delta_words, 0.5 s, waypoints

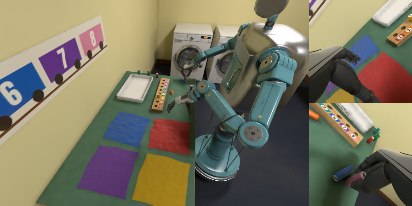R 304 763 1268, -1 100 1, -98 -1 20, 19, tips 15 31 125, 22 65 126, 4 65 125. L 151 625 639, 0 100 0, 98 0 -20, 96, tips 15 12 123, 21 -106 124, 4 -106 125. Base. Camera 818, 0 66 75, 100 -1 0

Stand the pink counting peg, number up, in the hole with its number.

R close 18t500507498i499494499m500498499 B500500500
